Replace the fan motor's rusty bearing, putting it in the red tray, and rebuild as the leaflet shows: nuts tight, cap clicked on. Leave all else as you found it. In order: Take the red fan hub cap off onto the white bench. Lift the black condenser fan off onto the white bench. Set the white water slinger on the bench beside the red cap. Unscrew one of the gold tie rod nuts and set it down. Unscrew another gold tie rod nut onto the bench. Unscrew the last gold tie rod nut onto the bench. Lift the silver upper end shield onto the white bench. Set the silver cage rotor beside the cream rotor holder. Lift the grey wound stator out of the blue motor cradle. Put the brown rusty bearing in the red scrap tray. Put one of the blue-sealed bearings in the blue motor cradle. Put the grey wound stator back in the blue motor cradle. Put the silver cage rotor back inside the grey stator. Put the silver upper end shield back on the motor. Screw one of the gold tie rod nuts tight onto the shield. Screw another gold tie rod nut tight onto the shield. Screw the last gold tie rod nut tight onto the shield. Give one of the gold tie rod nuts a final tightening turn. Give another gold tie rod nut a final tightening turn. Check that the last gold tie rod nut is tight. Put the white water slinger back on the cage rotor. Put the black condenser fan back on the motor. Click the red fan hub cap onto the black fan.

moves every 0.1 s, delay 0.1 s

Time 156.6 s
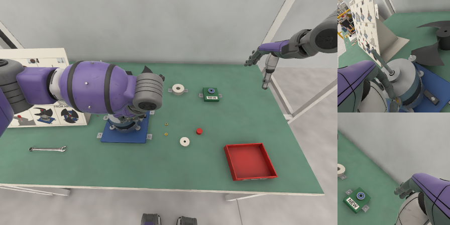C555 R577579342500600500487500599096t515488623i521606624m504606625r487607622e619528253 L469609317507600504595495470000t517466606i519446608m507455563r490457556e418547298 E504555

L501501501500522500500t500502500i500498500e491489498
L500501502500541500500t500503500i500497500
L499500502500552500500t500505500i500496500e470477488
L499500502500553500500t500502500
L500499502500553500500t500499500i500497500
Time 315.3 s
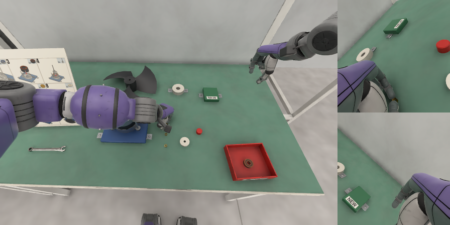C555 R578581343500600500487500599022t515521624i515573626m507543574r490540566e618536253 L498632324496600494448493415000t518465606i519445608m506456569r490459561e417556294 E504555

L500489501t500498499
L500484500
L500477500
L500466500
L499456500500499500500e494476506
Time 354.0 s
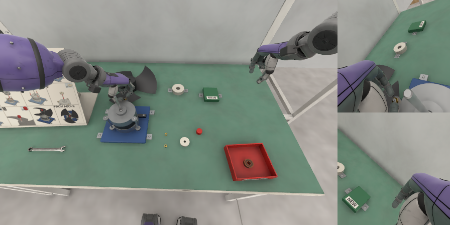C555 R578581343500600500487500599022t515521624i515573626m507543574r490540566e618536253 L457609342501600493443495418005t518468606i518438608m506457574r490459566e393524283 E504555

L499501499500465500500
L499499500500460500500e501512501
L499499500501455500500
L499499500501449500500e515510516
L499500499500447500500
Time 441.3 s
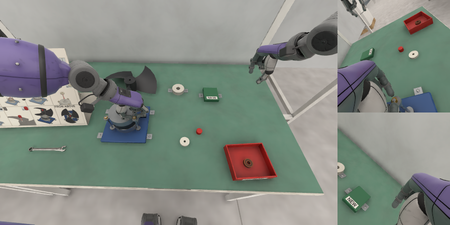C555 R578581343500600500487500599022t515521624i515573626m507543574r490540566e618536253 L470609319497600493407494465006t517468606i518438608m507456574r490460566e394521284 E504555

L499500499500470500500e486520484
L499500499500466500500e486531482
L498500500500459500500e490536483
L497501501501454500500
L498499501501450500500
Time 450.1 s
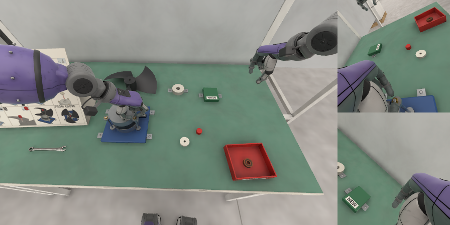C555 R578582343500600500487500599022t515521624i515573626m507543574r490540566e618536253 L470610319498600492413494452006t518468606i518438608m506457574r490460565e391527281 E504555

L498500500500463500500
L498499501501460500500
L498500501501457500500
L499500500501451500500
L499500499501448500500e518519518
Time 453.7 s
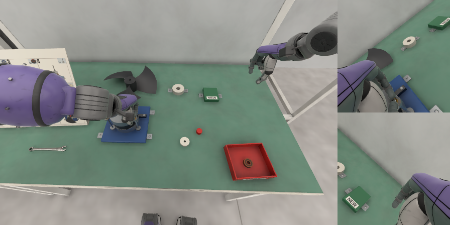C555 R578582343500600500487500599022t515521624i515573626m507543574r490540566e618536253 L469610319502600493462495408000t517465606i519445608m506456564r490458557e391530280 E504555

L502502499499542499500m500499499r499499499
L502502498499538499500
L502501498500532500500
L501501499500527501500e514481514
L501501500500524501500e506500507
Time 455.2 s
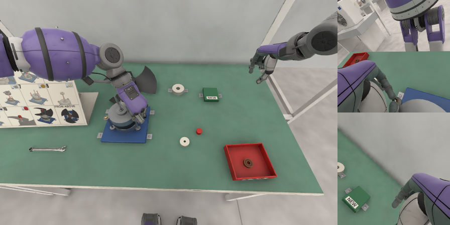C555 R578581343500600500487500599022t515521624i515573626m507543574r490540566e618536253 L471609318493600502442495581000t517466606i519445608m506455563r489457556e413532299 E504555

L499502497500548501500
L499501497500548501500
L498501498500549501500e527496512
L498502498500548501500
L498502498500548501500
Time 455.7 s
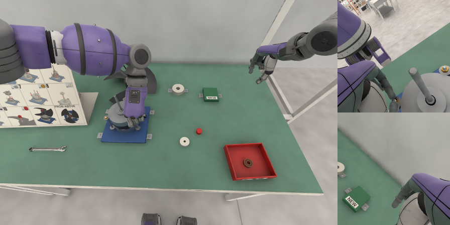C555 R578582343500600500487500599022t515521624i515573626m507543574r490540566e618536253 L470609317497600507525494597000t517466606i519445608m506455563r489457556e426530305 E504555

L498501499500542501500e515494505
L498501499500535501500
L499501499500521501500
hold
hold
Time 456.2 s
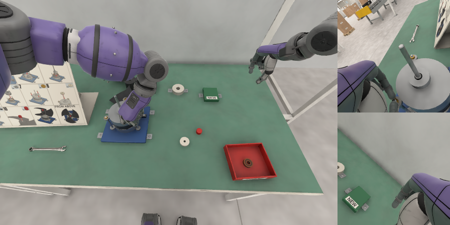C555 R578582343500600500487500599022t515521624i515573626m507543574r490540566e617536253 L470610317501600507574495567000t518466606i519445608m506455563r489457556e431528306 E504555

L500500500500500500500
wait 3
Li501506497r500499500
L500501500t500497499i500503499
Lt500501500i500499500r500501500
L500501500500499500500r500501500
L500501500500495500500t500502500i500498500
L500501501500478500500t500503500i500497500
L501500501500459500500t500504500i499496500
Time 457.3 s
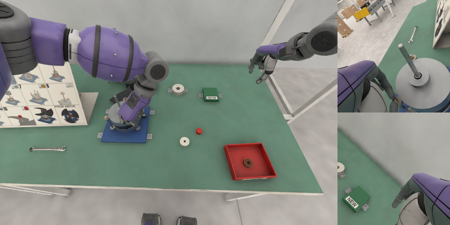C555 R578582343500600500487500599022t515521624i515573626m507543574r490540566e617536253 L470610317500600507565495576004t518468606i519443608m506455563r489458556e430529306 E504555

L501500501500449500500t500502500i499495500m500501504r500501504e485506495
L502500502500447500500t500499500m500502507r501501505
L501500502500447500500m500502507r501501505
L501500502500447500500m500500506r500501506e471504486
L500500502500446500500m500499504r500501505
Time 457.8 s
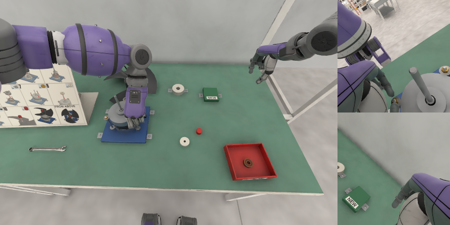C555 R578581343500600500487500599022t515521624i515573626m507543574r490540566e618536253 L471610318493600504478495597006t518469606i518438608m507457571r490459562e419532302 E504555

L500500502500446499500m500500502e465499480
L499501502500446499500m500500502
L499500502501446499500r500500501e464495475
L499500502501448499500
L498499501500448499500
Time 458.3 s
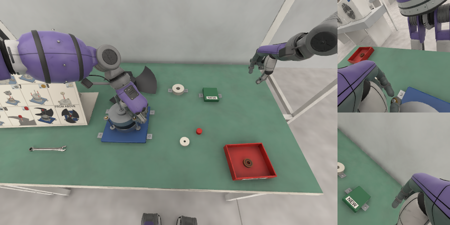C555 R578582343500600500487500599022t515521624i515573626m507543574r490540566e618536253 L471610319492600498411494545006t518468606i518438608m507457574r490460566e401530290 E504555

L498499501500453499500e476488478
L498500500501458500500
L499500500501462500500
L500499499500465499500e489499486
L500500499500466499500e487514483
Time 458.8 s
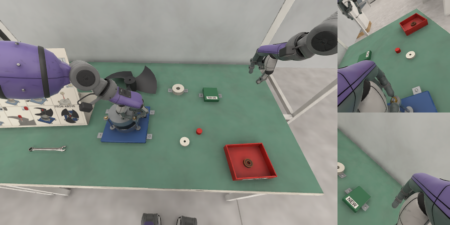C555 R578581343500600500487500599022t515521624i515573626m507543574r490540566e617536253 L470610319497600493407494463006t518468606i518438608m507457574r490460566e392525282 E504555

L498501500500465500500
L498501500500462500500
L499499501501460500500
L499499500501457500500
L498500500501451500500
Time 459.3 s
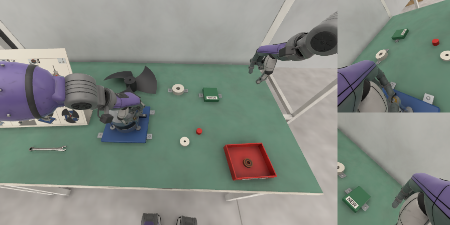C555 R578582343500600500487500599022t515521624i515573626m507543574r490540566e618536254 L469610319501600492444494417006t518468606i518438608m507457574r490460566e389535277 E504555

L499500499500447500500
L499500499500447500500e526520526
L499500499500447501500
L500500498500447501500
L500501497500447501500e540522525
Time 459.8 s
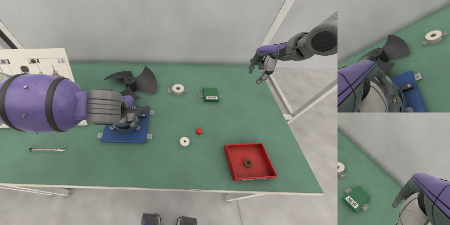C555 R578581343500600500487500599022t515521624i515573626m507543574r490540566e618536253 L469609318508600497535494407006t518468606i518438608m507457574r490460566e402546288 E504555

L501501497500447501500
L501501498499451501500e537511520
L501501497498459501500e530498520
L500500499499473502500e520490515
L500500500500487501500
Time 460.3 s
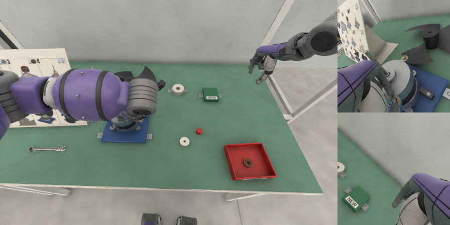C555 R578582343500600500487500599022t515521624i515573626m507543574r490540566e617536253 L469610317508600504593494463006t518468606i518438608m507457574r490460566e417550297 E504555

hold
L500500499499500500500
hold
L501500500
Lt500495500i501505500
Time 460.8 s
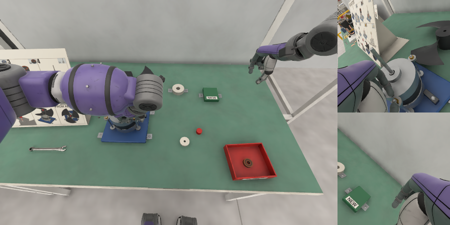C555 R578582343500600500487500599022t515521624i515573626m507543574r490540566e618536254 L469610317507600504595495469006t518468606i518438608m507457574r490460566e418550297 E504555

Le501495503
Li501505500
Lt500502500i501505500e501492503
L499500501i500505500
L500501501500501500500t500500499i500502498
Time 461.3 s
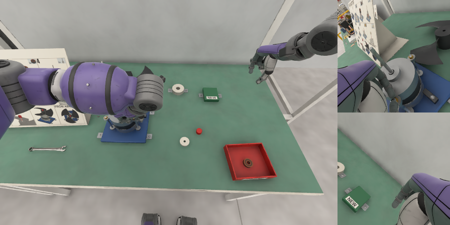C555 R578581343500600500487500599022t515521624i515573626m507543574r490540566e618536253 L469610317506600504595495469000t518467606i519445609m507457574r490460566e418547299 E504555

L500501500500505500500t500497498i500502497m500500498r500500498
L500500500500512500500m500500497r500500497
L500500501500523500500t500496499i501504498m500500497r500500497e488489497
L499500502500537500500i501505498m500500497r500500497
L499501502500545500500m500500497r500500497
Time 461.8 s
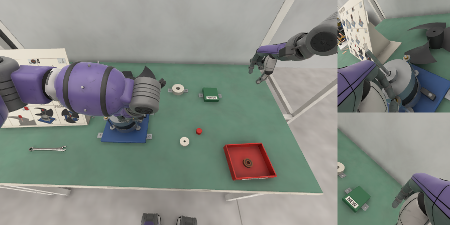C555 R578582343500600500487500599022t515521624i515573626m507543574r490540566e617536254 L469610318507600502584495446000t517465606i519445608m507457571r490460563e413543297 E504555

L500501502500547500500t501495497i501506497m500500497r500500497
L500501502500548500500
L500501502500549500500t501494497m500500497r500499497
L501501502500549500500e469483474
L501501502500549500500m500500497r500499498
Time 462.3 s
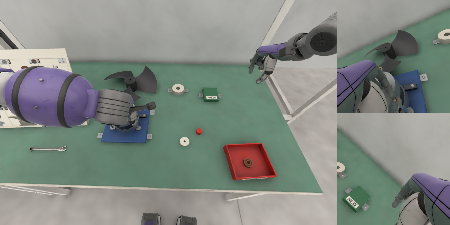C555 R578582343500600500487500599022t515521624i515573626m507543574r490540566e618536254 L469610319506600496514495401000t518466606i519445608m507457566r490459558e397535286 E504555

L501501501499548499500
L501501501499548500500m500499498r500499499e486482486
L502502500500546500500
L502502499500542499500e504476505
L502502499499539499500
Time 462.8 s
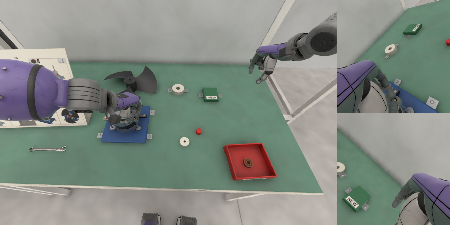C555 R578582343500600500487500599022t515521624i515573626m507543574r490540566e618536253 L469610319500600493435495424000t517465606i519445608m507456563r490458557e391525281 E504555

L501501499499533500500
L501501500500526500500e514482513
L501501500500523501500e504504505
L501501500500524501500
L501502500500531500500e497532499
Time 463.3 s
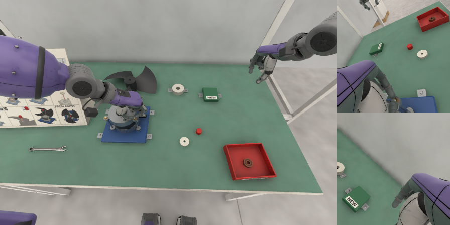C555 R578582343500600500487500599022t515521624i515573626m507543574r490540566e618536254 L470610319496600494404494472000t517465606i519445608m507456563r490458556e396519286 E504555

L501501499500540500500
L501501498499545500500
L501501498499549500500
L501501498500549500500
L501501498500548500500e530507524
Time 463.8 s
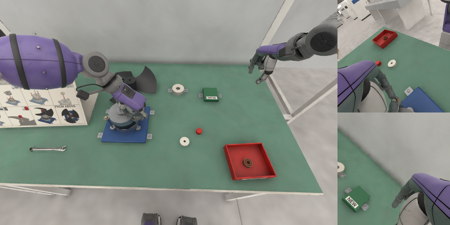C555 R578582343500600500487500599022t515521624i515573626m507543574r490540566e617536254 L471610319493600498413495549000t518465606i519445608m507456563r490458556e403531292 E504555

L500501498500549500500
L500501498500548501500e533502521
L499501497500549501500
L499502498500549501500e533498517
L499502498500550501500
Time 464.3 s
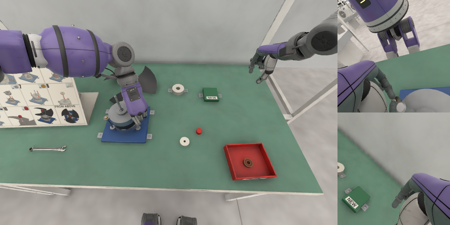C555 R578582343500600500487500599022t515521624i515573626m507543574r490540566e617536253 L471610318495600504472495596000t517465606i519445608m507456563r490458556e419531302 E504555

L498501498500550501500
L498501498500548501500e523495509
L498502499500548501500
L498501499501543501500
L498501500501535501500e510494504
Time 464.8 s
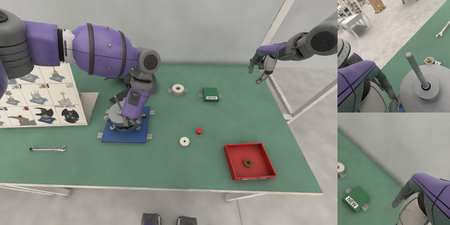C555 R578582343500600500487500599022t515521624i515573626m507543574r490540566e617536254 L470610317500600507561495579000t518465606i519445608m507456563r490458556e429529306 E504555

L499501500500521501500
hold
hold
hold
L499501500500500500500t500495497i501505498m500499499r500499499
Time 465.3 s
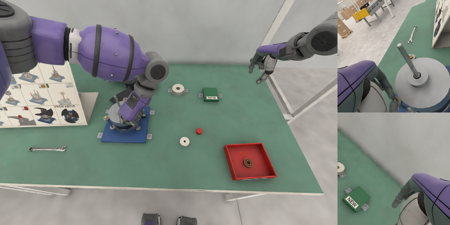C555 R578581343500600500487500599022t515521624i515573626m507543574r490540566e618536253 L470610317501600507574495567000t518465606i519445608m507456563r490458556e431527306 E504555

L499501501499500499500t500498499i500502499m500499500
L500500501499499499500t500501500i500499500m500501500r500501500
L500500501499495499500m500501501r500501501
L500500501500478499500t500502500i500498500
L501500501500458499500t500503500i499497500e487506495
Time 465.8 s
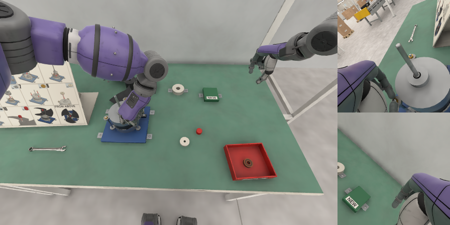C555 R578581343500600500487500599022t515521624i515573626m507543574r490540566e618536253 L470610317502600505570495571001t518466606i519444608m507456563r490458556e429528306 E504555

L501500501500447500500t500503500i499495500m500500502r500500502
L501500502500446500500t500501500m500501506r500501505
L501500502500446500500t500499500i500497500m500501507r500502506e473504489
L501500502500446500500m500500506r500501505
L500500502500445500500m499499504r500501504e465500482
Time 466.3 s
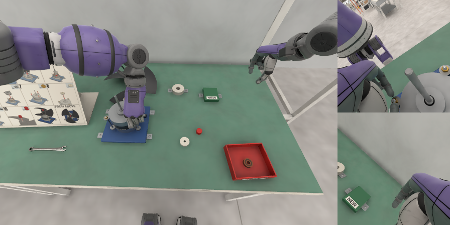C555 R578582343500600500487500599022t515521624i515573626m507543574r490540566e618536253 L471610318497600505485495599006t518468606i518438608m507457570r490460562e417531301 E504555

L499500502500445499500m499499503r500500503
L499499502501445499500m500500502e463496475
L499499501501446499500
L499499501500446499500e468491473
L498501501500447499500
